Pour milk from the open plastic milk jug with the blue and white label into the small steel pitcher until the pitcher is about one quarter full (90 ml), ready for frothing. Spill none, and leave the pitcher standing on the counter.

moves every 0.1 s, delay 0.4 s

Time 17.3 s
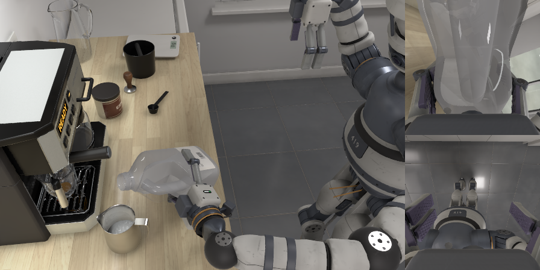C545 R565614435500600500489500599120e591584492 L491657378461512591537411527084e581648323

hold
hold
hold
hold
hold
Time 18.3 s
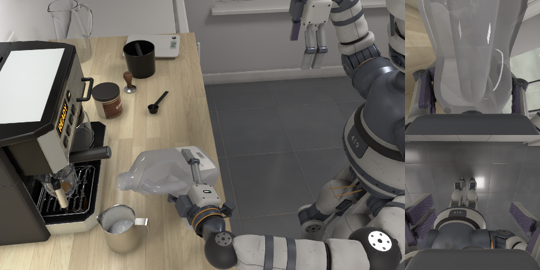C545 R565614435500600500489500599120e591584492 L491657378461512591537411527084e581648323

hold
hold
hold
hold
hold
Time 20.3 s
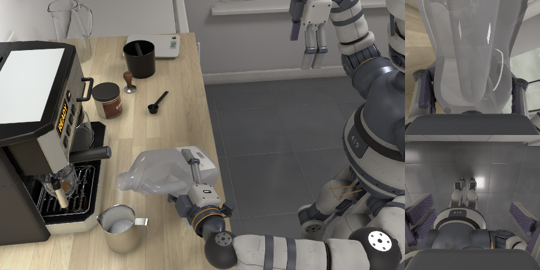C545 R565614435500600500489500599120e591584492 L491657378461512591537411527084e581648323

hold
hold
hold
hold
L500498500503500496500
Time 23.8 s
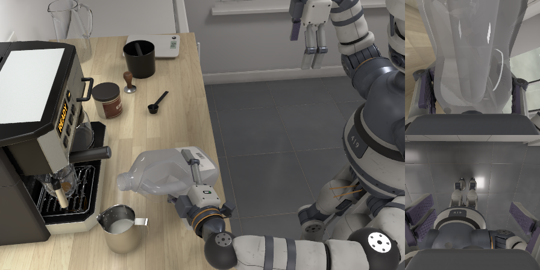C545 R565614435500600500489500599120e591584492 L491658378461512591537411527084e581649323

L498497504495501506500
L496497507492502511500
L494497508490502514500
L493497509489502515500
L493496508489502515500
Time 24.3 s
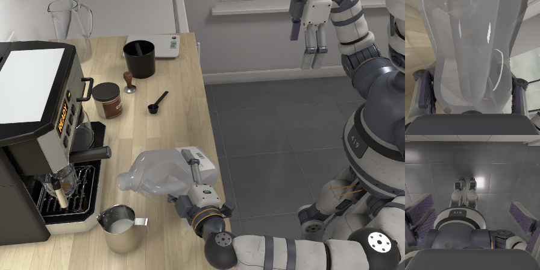C545 R565614435500600500489500599120e591584492 L490658378461512591538412528084e581649323

L493497509489502516500
L493497509489502516500
L493497509489502516500
L492497510490503516500
L492498510490503516500
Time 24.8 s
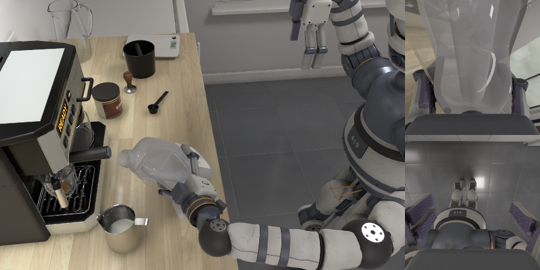C545 R565614435500600500489500599120e591584492 L487657382460519590557429540084e578647327

L492499511490503516500
L491499511490503517500
L490500512491503517500
L489502514491503515500
L489505514492503513500
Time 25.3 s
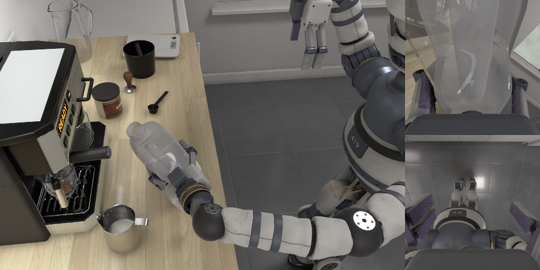C545 R565614435500600500489500599120e591584492 L483656387459524588576456548084e575645332

L490511513493503512500
L491517511495503511500
L493521508497502507500
L496519505498501504500
L499515502
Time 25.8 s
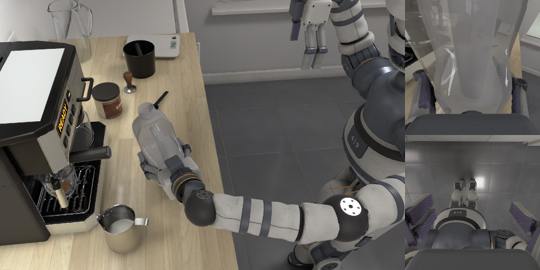C545 R565614435500600500489500599120e591584492 L479657392457526586586484548084e571645340

L500509500499500501500
L500506500
L500503500
hold
hold
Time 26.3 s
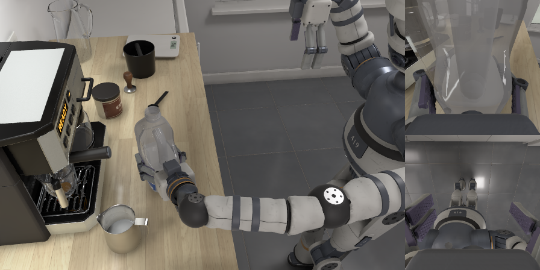C545 R565614435500600500489500599120e591584492 L475667397457526586589499545084e568650349

L500501500500500500536
hold
hold
hold
L500500500
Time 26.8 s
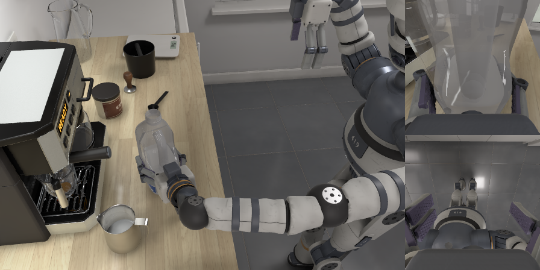C545 R565614435500600500489500599120e591584492 L475669397457526586589500545084e568651350

hold
L501499498
L504496491
L510492481
L518486468
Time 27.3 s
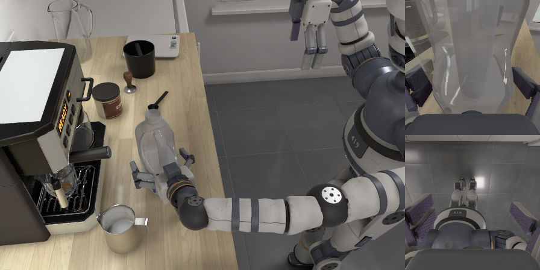C545 R565614435500600500489500599120e591584492 L475669397457526586589500545120e568651350

L524483460e523496451
L528477460
L530471464
L531464472
L531460479
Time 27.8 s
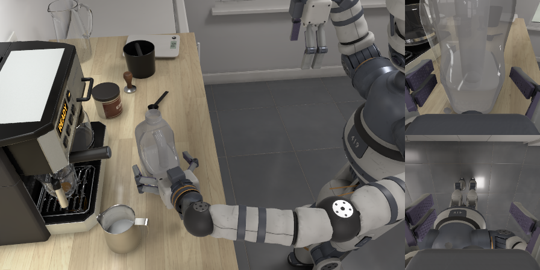C545 R565614435500600500489500599120e591584492 L478667392456526586589500545120e572650339

L526465486
L519473491
L510485495
hold
hold
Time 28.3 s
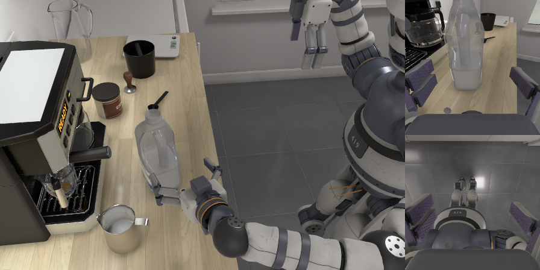C545 R565614435500600500489500599120e591584492 L493652374456526586589500546120e585644318

L500499501
hold
hold
hold
hold
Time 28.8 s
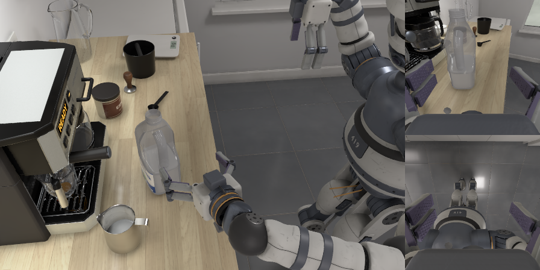C545 R565614435500600500489500599120e591584492 L498645372456526586589500545120e589641315

hold
hold
hold
hold
hold
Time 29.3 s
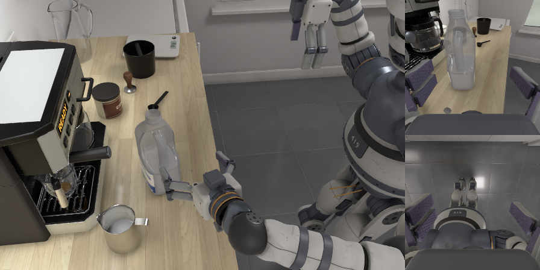C545 R565614435500600500489500599120e591584492 L498645372457526586589500545120e589641315

hold
hold
hold
hold
hold
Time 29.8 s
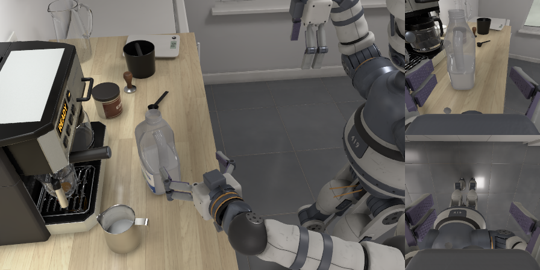C545 R565614435500600500489500599120e591584492 L498645372457526586589500545120e589641315

hold
hold
hold
hold
hold
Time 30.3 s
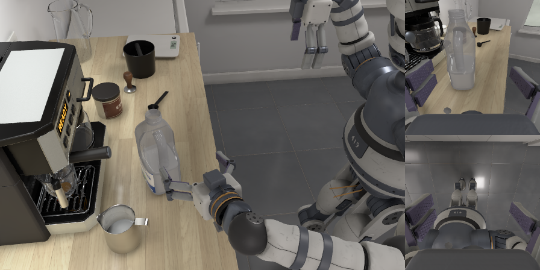C545 R565614435500600500489500599120e591584492 L498645372457526586589500545120e589641315

done
